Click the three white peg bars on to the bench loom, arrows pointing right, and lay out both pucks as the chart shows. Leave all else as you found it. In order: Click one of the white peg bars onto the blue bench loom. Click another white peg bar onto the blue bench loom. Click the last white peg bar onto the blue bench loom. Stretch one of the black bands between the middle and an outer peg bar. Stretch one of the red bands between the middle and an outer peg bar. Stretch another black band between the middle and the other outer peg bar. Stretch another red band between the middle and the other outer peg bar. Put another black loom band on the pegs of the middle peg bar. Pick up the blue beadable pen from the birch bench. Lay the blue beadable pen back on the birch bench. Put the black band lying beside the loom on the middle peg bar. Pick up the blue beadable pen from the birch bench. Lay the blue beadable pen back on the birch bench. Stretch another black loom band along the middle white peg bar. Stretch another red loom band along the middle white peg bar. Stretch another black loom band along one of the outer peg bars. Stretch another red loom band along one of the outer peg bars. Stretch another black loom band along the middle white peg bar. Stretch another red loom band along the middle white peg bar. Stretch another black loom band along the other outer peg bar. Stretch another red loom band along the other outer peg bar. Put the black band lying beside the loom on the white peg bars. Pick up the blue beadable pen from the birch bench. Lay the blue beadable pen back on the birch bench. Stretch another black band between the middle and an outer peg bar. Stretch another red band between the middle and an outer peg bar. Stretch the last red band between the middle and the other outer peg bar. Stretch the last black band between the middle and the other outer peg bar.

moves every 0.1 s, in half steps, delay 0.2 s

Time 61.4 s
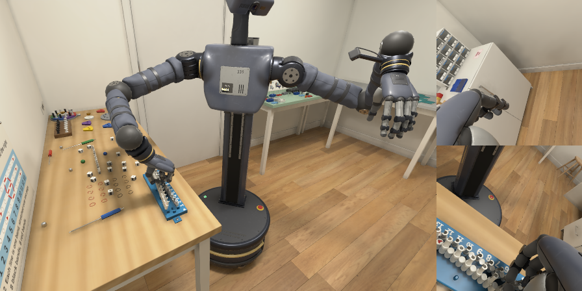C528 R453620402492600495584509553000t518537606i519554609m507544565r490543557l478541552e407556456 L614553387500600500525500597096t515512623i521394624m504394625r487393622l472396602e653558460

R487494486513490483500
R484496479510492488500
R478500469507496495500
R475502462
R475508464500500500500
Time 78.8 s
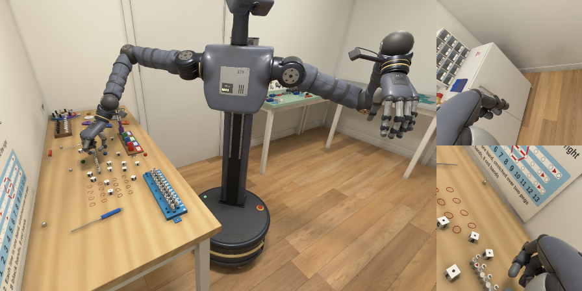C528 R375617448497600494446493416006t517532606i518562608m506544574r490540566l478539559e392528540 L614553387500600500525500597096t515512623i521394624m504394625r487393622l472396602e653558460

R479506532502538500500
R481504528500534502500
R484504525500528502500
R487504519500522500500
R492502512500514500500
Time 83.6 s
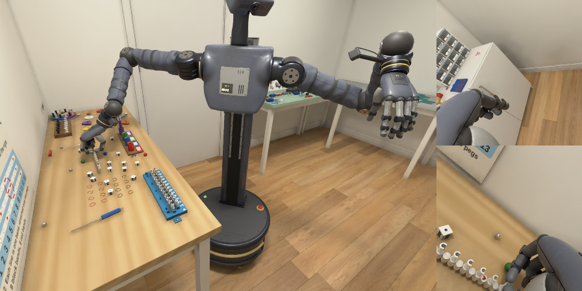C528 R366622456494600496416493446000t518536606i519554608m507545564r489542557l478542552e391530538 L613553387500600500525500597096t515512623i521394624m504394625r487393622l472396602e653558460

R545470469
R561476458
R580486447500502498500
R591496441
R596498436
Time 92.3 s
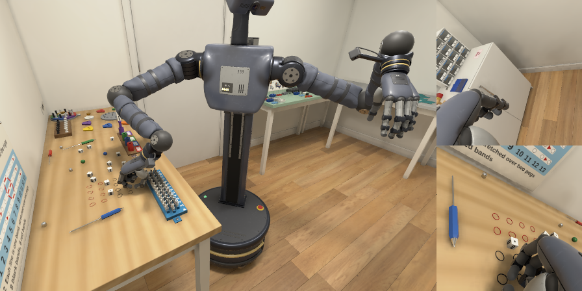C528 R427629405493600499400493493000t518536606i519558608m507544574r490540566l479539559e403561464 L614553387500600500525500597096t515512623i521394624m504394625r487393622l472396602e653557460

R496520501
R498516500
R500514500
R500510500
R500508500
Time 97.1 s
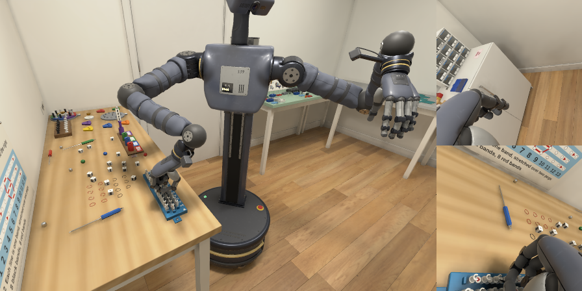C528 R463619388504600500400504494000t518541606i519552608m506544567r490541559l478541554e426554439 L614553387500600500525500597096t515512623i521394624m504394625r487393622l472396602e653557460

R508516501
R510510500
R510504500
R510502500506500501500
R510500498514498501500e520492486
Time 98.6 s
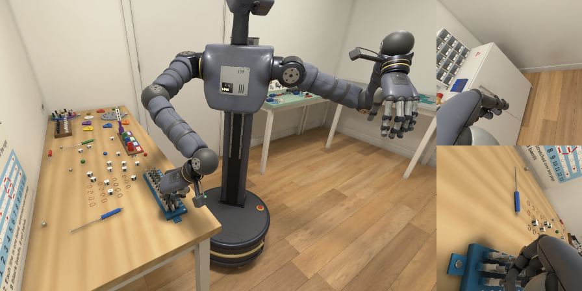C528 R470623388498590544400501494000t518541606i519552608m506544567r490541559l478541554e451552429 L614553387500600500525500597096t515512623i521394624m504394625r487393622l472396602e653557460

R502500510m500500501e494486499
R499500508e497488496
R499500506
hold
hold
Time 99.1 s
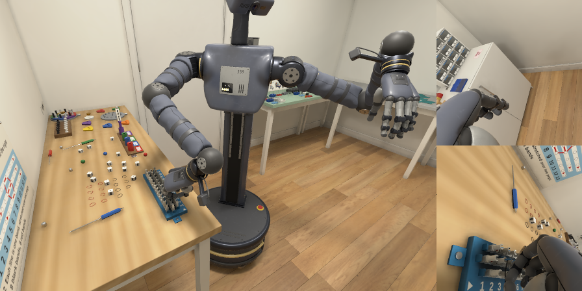C528 R471623390497590543400500494000t517541606i519552607m506544567r490541559l478541554e450549428 L614553387500600500525500597096t515512623i521394624m504394625r487393622l472396602e653557460

hold
R499500504t501504498i501496498m500500499
R497500507498500500500m500501498r500501499l501500499
R496502509492500499500m500501498r500501498l500501498
R494502509484500499500m500501498r500501498
R493502507476500500500m500500498r500501498
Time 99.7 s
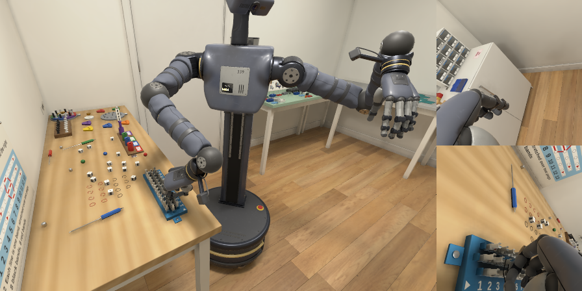C528 R471623391497591541400500493000t518541606i520551607m506544566r490542559l478541553e448549429 L614553387500600500525500597096t515512623i521394624m504394625r487393622l472396602e653557460

R493502505473500499500
R494502503475500498500
R496500503482500499500t500502499i500498499m500500501r500500501
R500500500490500500500m500500502r500499502l501499501
R500500500t500501499i500499499m500500503r500499502l501499502
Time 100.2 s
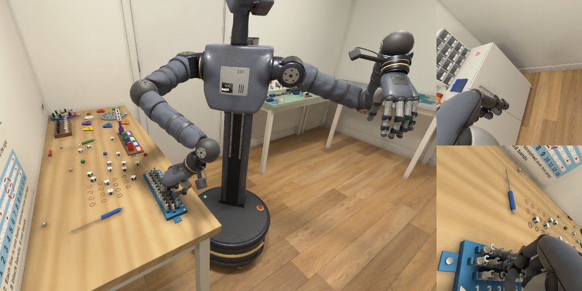C528 R469624391498598521400499493000t517541606i520551607m506544564r490543557l478542552e439548431 L614553387500600500525500597096t515512623i521394624m504394625r487393622l472396602e653557460

Rr500499502
hold
Rm500500501
Rt500500499i500501500m500500502r500500502l500500502
Rt500497500i499504500m500501503r500499504l501498503
Rt500496501i499506501m500499507r500499505l500498503
Rt500496501m500498504r500498503l500499504
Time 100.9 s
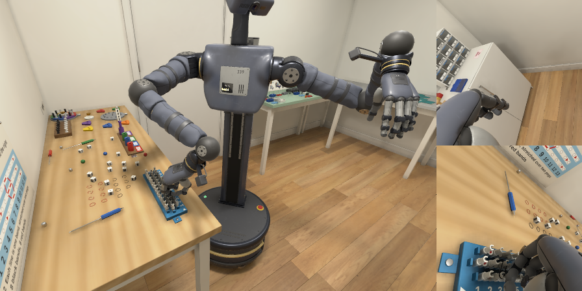C528 R469624391498598520400499493000t517540606i519553607m506544568r490541561l478540555e439548431 L614553387500600500525500597096t515512623i521394624m504394625r487393622l472396602e653557460

Ri499504501m500499504r500500502l500500502
Ri499504501r500500502
Rl501500501
hold
R498498500
R496496499
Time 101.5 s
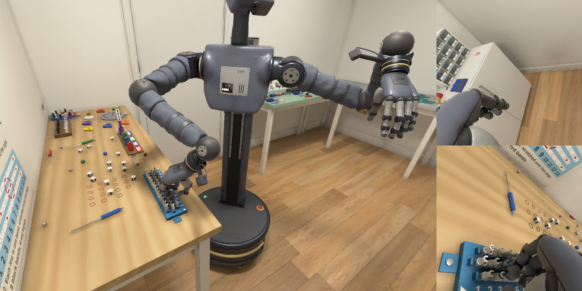C528 R469624391498598520400499493000t517535606i518558607m506543574r490540566l479539560e439548431 L614553387500600500525500597096t515512623i521394624m504394625r487393622l472396602e653557460

R493488497
R487482498t500501500i500499500
R467480500496500501500
R442484503494500501500e451474519
R416490507492500501500
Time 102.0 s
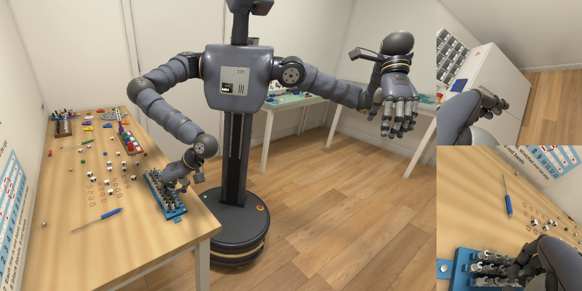C528 R466620391498598519400499493000t517536607i518559608m506543574r490540566l479539560e435545432 L614553387500600500525500597096t515512623i521394624m504394625r487393622l472396602e653557460

R400496510490500502500
R396500509489500504500
R400504508491498504500e437486544
R406512509491498504500e445490543
R412520508490500502500e454498539
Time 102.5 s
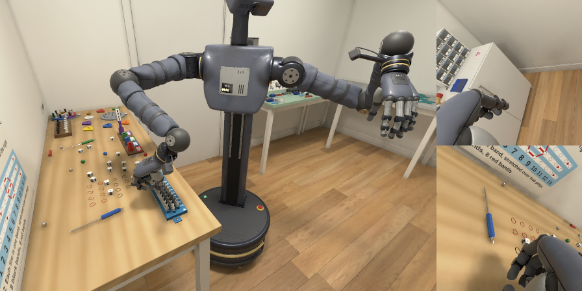C528 R441620392496599510400496493000t517536607i518559608m506543574r490540566l479539560e417541442 L613553387500600500525500597096t515512623i521394624m504394625r487393622l472396602e653557460

R416526507492500501500
R418526505492500503500
R420528505492500503500
R423526504492500501500
R440520505494500501500e478504526
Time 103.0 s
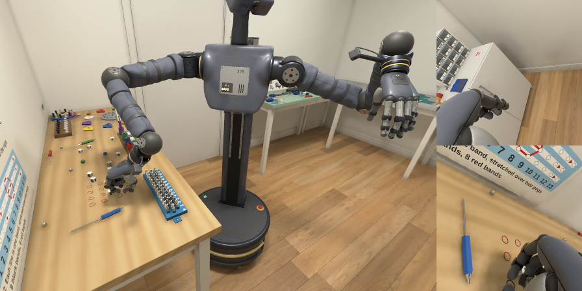C528 R418626393493600503400494493000t517536607i518559608m506543574r490540566l479539560e407542453 L614553387500600500525500597096t515512623i521394624m504394625r487393622l472396602e653557460

R458514504496500501500e487498517
R480506500
R494502499498500500500
hold
hold
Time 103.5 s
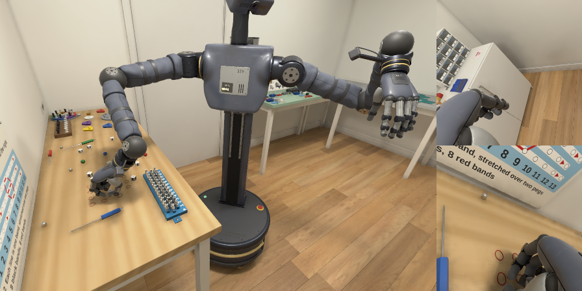C528 R408629394493600500400493493000t517536607i518559608m506543574r490540566l479539560e403542457 L614553387500600500525500597096t515512623i521394624m504394625r487393622l472396602e653557460

R500504500
R500510500
R500514500500500502500
R498518498
R498518500
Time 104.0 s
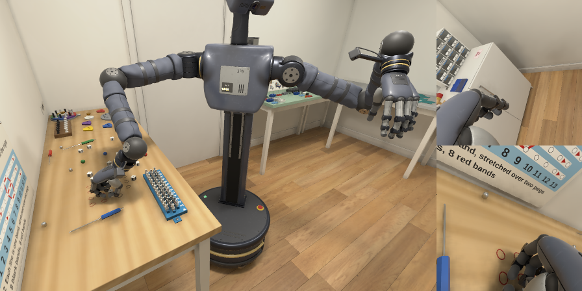C528 R408631394493600499400493493000t517536607i518559608m506543574r490540566l479539560e404543456 L614553387500600500525500597096t515512623i521394624m504394625r487393622l472396602e653557460

R500514500
R500508500
R500506500
hold
Rt501500500
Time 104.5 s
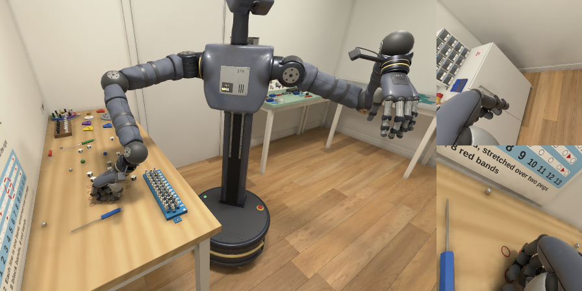C528 R408634394492600499401492493000t517537606i518559608m506543574r490540566l479539560e405545456 L614553387500600500525500597096t515512623i521394624m504394625r487393622l472396602e653557460

Ri501498499m500500499r500500499
Rt501502499i501496498m500500497r500500497l500500498
Ri501495498
Rt500499501i499501501m500500501r500500501l500500501
R500498500t500501501i500498501r500500502l500500501
Rt500502501i500497501
Rt500503501
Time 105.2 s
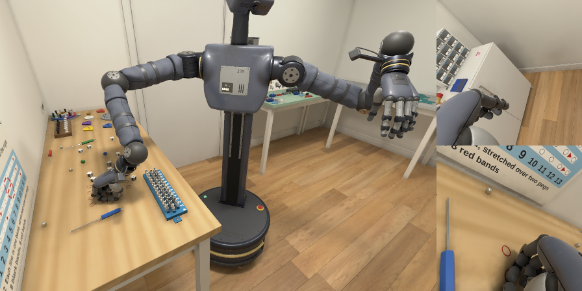C528 R408634394492600499401492493000t518538605i519556607m506543573r490540565l479539559e405545456 L614553387500600500525500597096t515512623i521394624m504394625r487393622l472396602e653557460

Rt500504501i501495500
Rt500504500i501495499
Rt500504500
Rt500505499i500495498
Rt500501499i500498499
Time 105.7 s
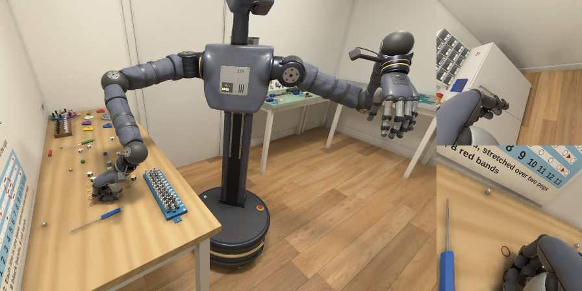C528 R408634394492600499401492493000t518541607i520551609m506543574r490540566l479539559e405545456 L614553387500600500525500597096t515512623i521394624m504394625r487393622l472396602e653557460

Rt501503497i501496497m500500499r500500499l500501499
Rt501505496i501495496m500500497r500500497l501500497
Rl501500497
Rm500500497r500500497l501501497
Rm500500497r500500497l500500498
Rm500500497r500500497l500500498
Rm500500497r500500497l500500498
Rm500500497
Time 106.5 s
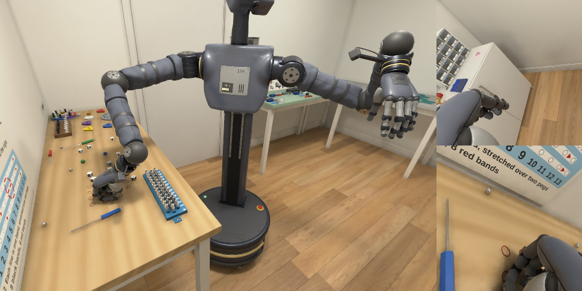C528 R408634394492600499401492493000t517541607i519551608m507543569r490540561l479539555e405545456 L614553387500600500525500597096t515512623i521394624m504394625r487393622l472396602e653557460

R500498500t501505498r500501498l500501499
R500492500t501504498i501496498m500501498l500501499
R500482502m500501499r499502499
R503474506
R508462509t500504498m500500501r500501501l500500501
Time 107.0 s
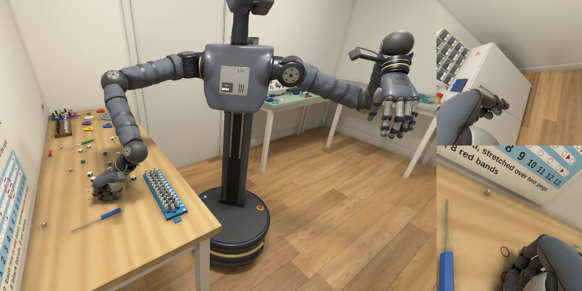C528 R408633394492600500401492493000t518541607i519551608m507544565r490541558l478541553e404544456 L614553387500600500525500597096t515512623i521394624m504394625r487393622l472396602e653557460

R513454514e488470510
R521452525
R528456531m500500501
R526466532
R521476525
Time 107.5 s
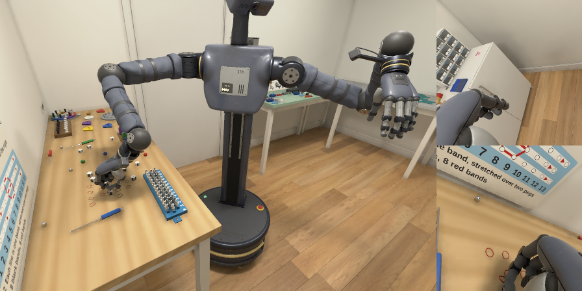C528 R413621399492600499401492493000t518541607i520551608m507544566r490542559l478541554e401538459 L614553387500600500525500597096t515512623i521394624m504394625r487393622l472396602e653557460

R511488514
hold
hold
hold
R518500507502500498500l501500501
R535498516501500496500
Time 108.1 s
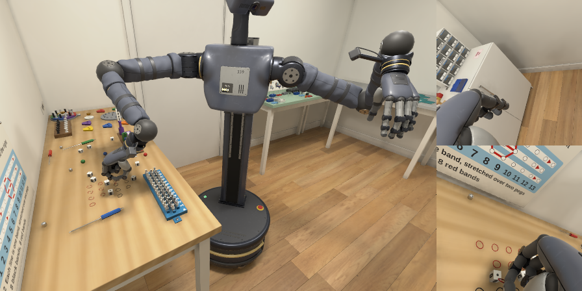C528 R415618402492600499401492493000t518541607i520551608m507544567r490542559l478541554e400537461 L614553387500600500525500597096t515512623i521394624m504394625r487393622l472396602e653557460

R556496526501500494500e506498491
R569496534501500492500e508498488
R578496537501500492500
R578496539501500492500
R574498535501500492500
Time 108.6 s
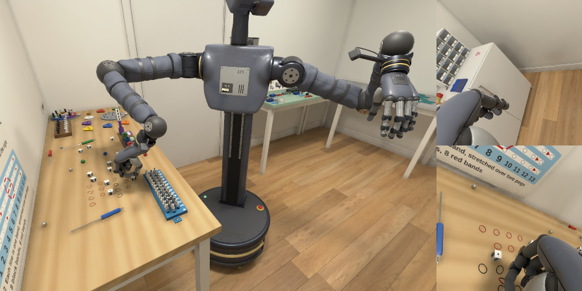C528 R428617408497600500400497493000t518541607i520551608m507544567r490542559l479541554e401537459 L614553387500600500525500597096t515512623i521394624m504394625r487393622l472396602e653557460

R565504531501500492500
R544514520
R522524510502500498500
R509524502e508506490
R504520501
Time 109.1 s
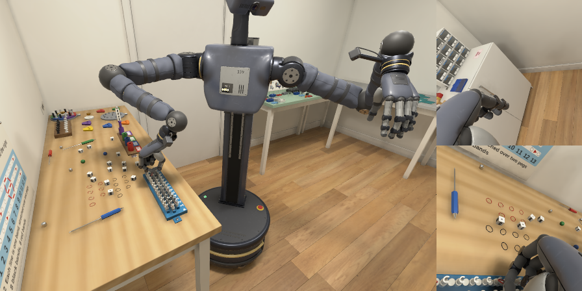C528 R444619416503600500400503493000t518541607i520551608m507544567r490542559l479541554e405541455 L614553387500600500525500597096t515512623i521394624m504394625r487393622l472396602e653557460

R506514499
R510510500
R512504498
R510502498502500500500
R508500497512500500500
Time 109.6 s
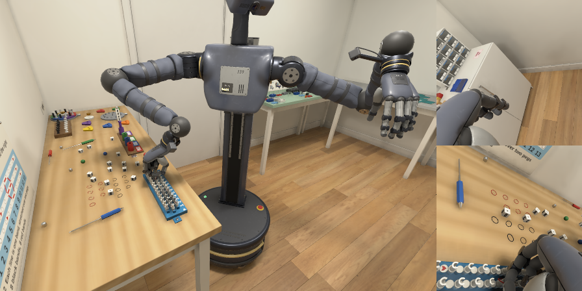C528 R446623416503600501400503493000t518541607i520551608m507544567r490542559l479541554e406543453 L614553387500600500525500597096t515512623i521394624m504394625r487393622l472396602e653557460

R507500495522500500500
R507500493531500500500
R505502493535498502500
R505500493537498503500e536490465
R505500493535498502500e540478462
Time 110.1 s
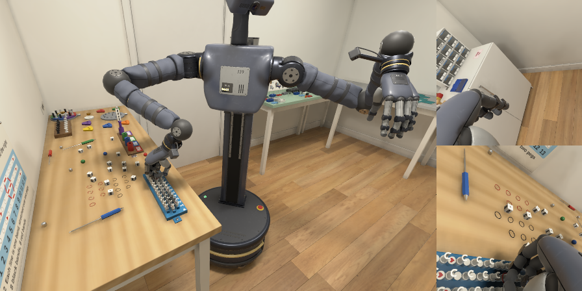C528 R448623416503598518400504494000t518541607i520551608m507544567r490542559l479541554e412543447 L614553387500600500525500597096t515512623i521394624m504394625r487393622l472396602e653557460

R509500494529498503500e544474461
R513500496521500504500e543480466
R516500499511500506500e534494475
R519500503503500506500e525502483
R514500508501500504500t500503498m500500501r500499501
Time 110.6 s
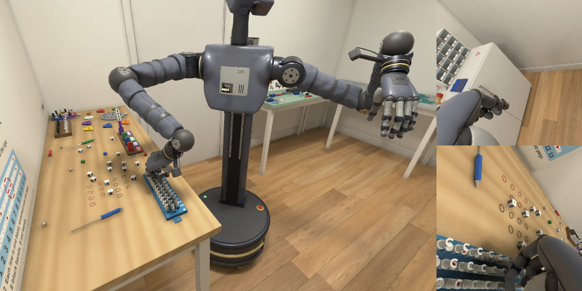C528 R451623415499590543400502494000t518541607i520551608m507544567r490542559l479541554e422539439 L614553387500600500525500597096t515512623i521394624m504394625r487393622l472396602e653557460

R508500511
R502500512
R500500510
hold
hold
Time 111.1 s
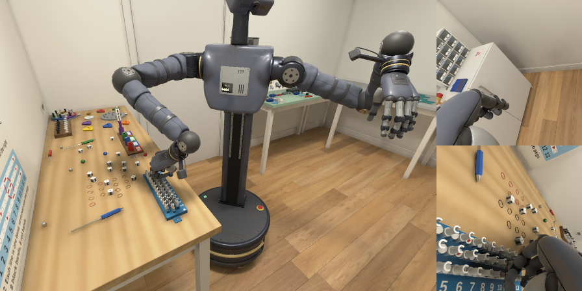C528 R453623417497590544400500494000t518541607i520551608m507544568r490541560l479541555e423539438 L614553387500600500525500597096t515512623i521394624m504394625r487393622l472396602e653557460

hold
R501502504t500504498
R499502506498500500500t500505497i500495497m500500499r499501499l500500499
R496502509492500499500i501495497m500500498r499501498l500500498
R494502511484500499500m500500497r500501497
R494502509475500498500m500500497l500501498
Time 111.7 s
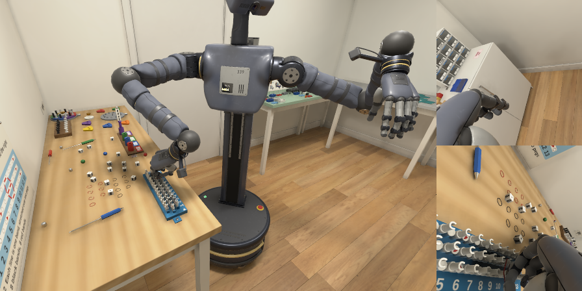C528 R453623418497591541400500494000t517541607i519551608m507544567r490542559l478541554e422539439 L614553387500600500525500597096t515512623i521394624m504394625r487393622l472396602e653557460

R493502507473500499500
R495502505475500498500i500496498
R496502503482500499500t501504498m500500501
R500500500490500500500t501505498l501500501
R500500500i500495497l501500500
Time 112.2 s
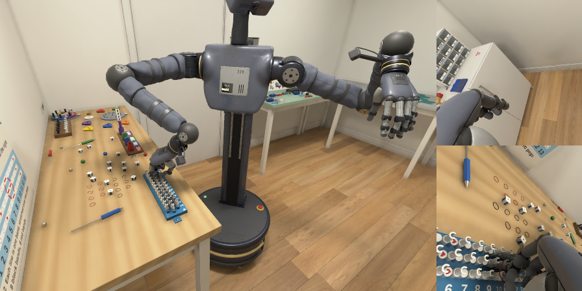C528 R451624419498598521400500494000t517541607i520551608m507544564r490542557l478542552e416538443 L614553387500600500525500597096t515512623i521394624m504394625r487393622l472396602e653557460

Rt502506497m500500499
Ri501495497
hold
Rr499501499
hold
R500500502
hold
Rl500500499
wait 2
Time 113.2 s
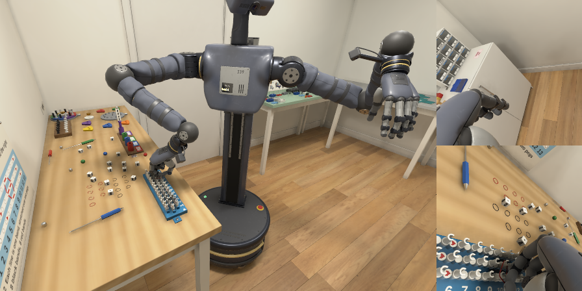C528 R451624419498598520400499494000t517541607i519551608m507544564r489543557l478542551e416538443 L614553387500600500525500597096t515512623i521394624m504394625r487393622l472396602e653557460

Rt501505497i501496497r500499501l500500501
Rt501501499i500500499m500500504r500500503l500500503
Rt501497500i499505500m500500506r500499505l501498507
Rt501495500i499506500m500500506r500498507l501499505
Ri499506500
Ri499505501m499500502r500498503l500500502
R498500500m499500502r500500502
Rm500500502
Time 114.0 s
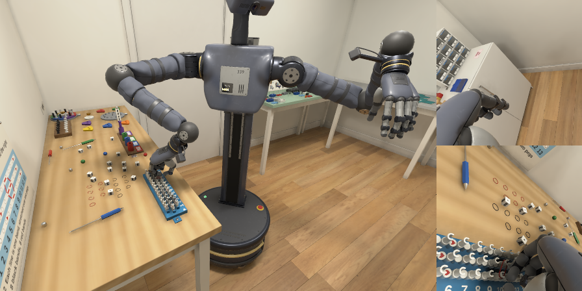C528 R451624419498598520400499493000t518536607i519557607m507544571r490540565l478540558e416538443 L614553387500600500525500597096t515512623i521394624m504394625r487393622l472396602e653557460

Rm500500502
Rm500500502l501499501
hold
R498498500
R496492499m500500501
R495486497i500501502
R491482496498494500500i500499500
R481482495496486499500
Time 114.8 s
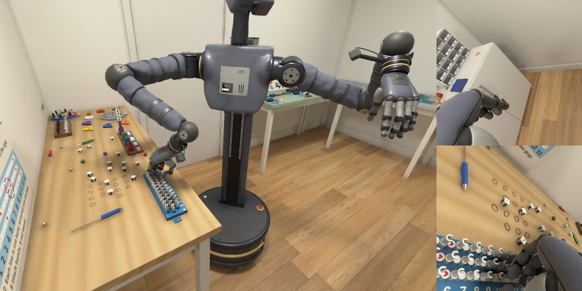C528 R451623419498598520400499494001t518536607i518560608m506544574r490540566l479539560e415537444 L614553387500600500525500597096t515512623i521394624m504394625r487393622l472396602e653557460

R469488496494478499500i500498499e475476521
R459494497492472499500e467472530
R455496498490468500500
R453498498489466498500
R453498498489464498500e448502562
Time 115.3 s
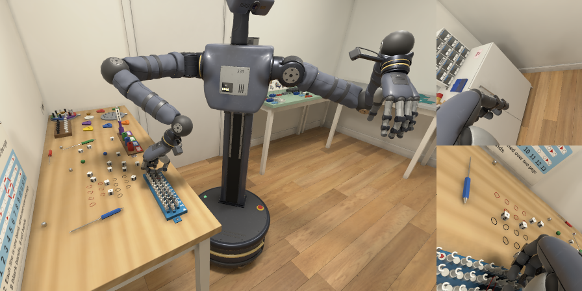C528 R443619418496599515403499476000t518536607i518558608m506544574r490540566l479539560e408531450 L614553387500600500525500597096t515512623i521394624m504394625r487393622l472396602e653557460

R453498498490464500500e446514571
R453502498490466500500e447520577
R453508498489466498500e452518580
R453522498490466500500e458528583 Le500500498
R455538496490466500500e466542581
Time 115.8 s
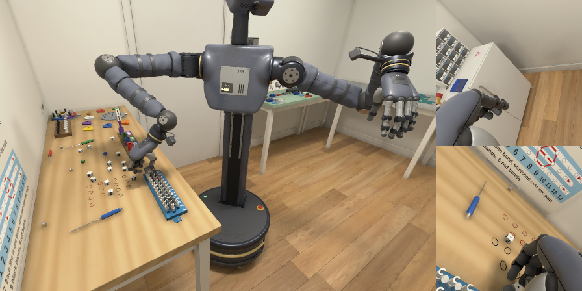C528 R431619416494600504416497446000t518536607i518558608m506544574r490540566l479539560e395533469 L614553387500600500525500597096t515512623i521394624m504394625r487393622l472396602e653558460

R459546497492470499500e476536567
R467540500494478499500
R482524499496486499500
R494510499
hold
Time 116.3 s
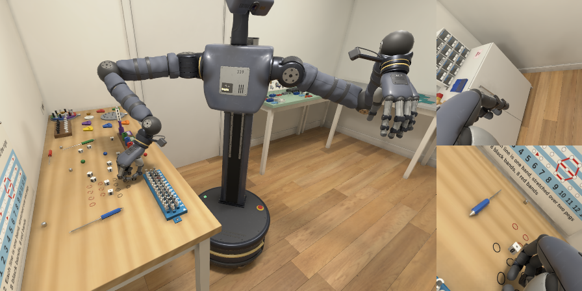C528 R420629416495600496432493427000t518536607i518558608m506544575r490540566l479539560e389540483 L613553387500600500525500597096t515512623i521394624m504394625r487393622l472396602e653558460

hold
hold
R500506500
R500510498
R500514498
R500518498498502498500
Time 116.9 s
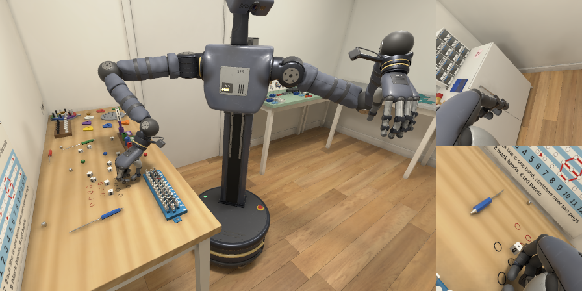C528 R420630416495600495433493426000t518536607i518558608m506544575r490540566l479539560e389541483 L614553387500600500525500597096t515512623i521394624m504394625r487393622l472396602e653558460

R500518498
R498514498
R500508500
R500506502
hold
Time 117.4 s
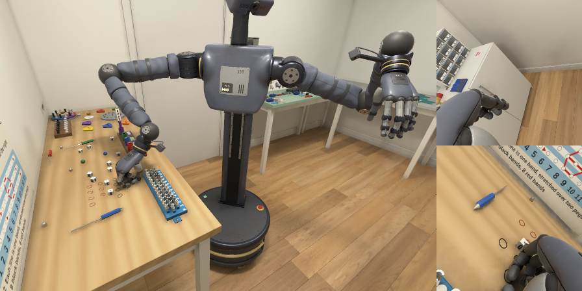C528 R420634415496600494433493427000t518536607i518558608m506544575r490540566l479539560e390543482 L614553387500600500525500597096t515512623i521394624m504394625r487393622l472396602e653558460

R500504500
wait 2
R500502500
Rt500502501i501496500
Rt500503501i501495500
Ri500495500
Rt500503500i500496500
R498502500t500503500
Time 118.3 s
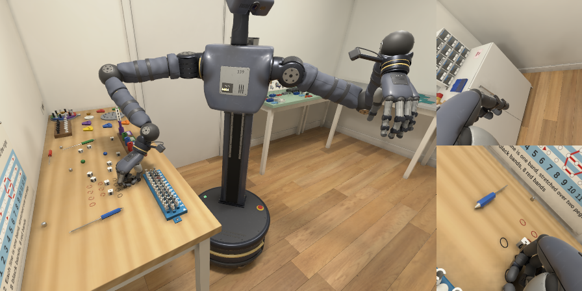C528 R420634415496600494433493427000t517539606i519554608m506544575r490540566l479539560e390543482 L614553387500600500525500597096t515512623i521394624m504394625r487393622l472396602e653558460

Rt500504500i501495499
Rt500504500
Rt500504500
Rt500501499i500498499
Rt500504497i500496497m500500498r500500499l500500499
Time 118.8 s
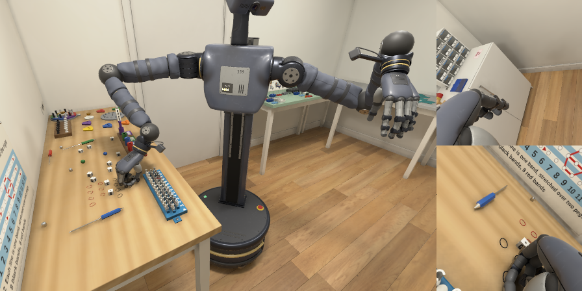C528 R420634415496600494433492427000t518541607i519552609m506544574r490540566l479539560e390543482 L614553387500600500525500597096t515512623i521394624m504394625r487393622l472396602e653558460

Ri501495497m500500497r500500497l500500497
Ri501495497m500500497l501500497
Rm500500497r500500497
Rm500500497r500500497l501501498
Rm500500497l500500498
Rm500500497r500500497l500500498
R500498502m500500497l500500498
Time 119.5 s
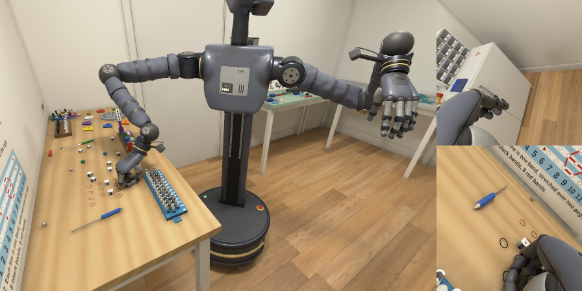C528 R420634415496600494433492427000t517541607i519551608m506544569r490540561l479540555e390543482 L614553387500600500525500597096t515512623i521394624m504394625r487393622l472396602e653558460

R500494500m500500497r500501498l500501498
R504484497i501496498
R509474492m499500500r500502499l500501500
R516464487m500500501r500501500
R523458482t500504498e506480479
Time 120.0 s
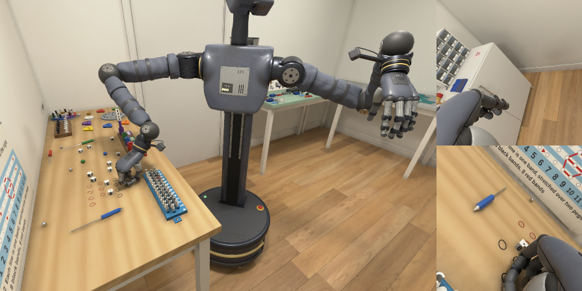C528 R421631414496600494432493427000t518541607i519551608m506544566r490541559l478540553e390542482 L614553387500600500525500597096t515512623i521394624m504394625r487393622l472396602e653558460

R534460473r500500501
R544464463
R551472458m500500501l501500501 L500502500
R553476456t500503498
R546482463
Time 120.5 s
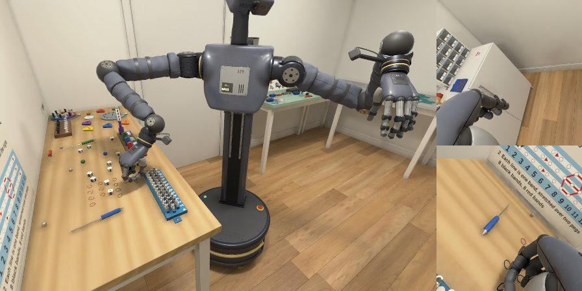C528 R431621407496600494433493427000t518541607i520551608m507544567r490542559l478541554e393539473 L614553387500600500525500597096t515512623i521394624m504394625r487393622l472396602e653558460

R534486473e519492462
R518492487
hold
R500500500
hold
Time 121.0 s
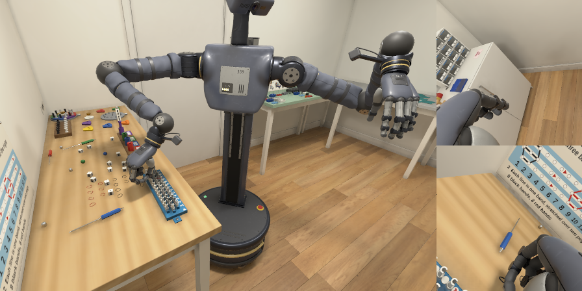C528 R438618401495600494432493427000t518541607i520551608m507544567r490542560l479541554e397538464 L614553387500600500525500597096t515512623i521394624m504394625r487393622l472396602e653558460

R502500498502498500500
R514498487504494497500
R530496474507490495500
R547496459511484492500
R561494444515480491500
R568494439516478489500e543486443
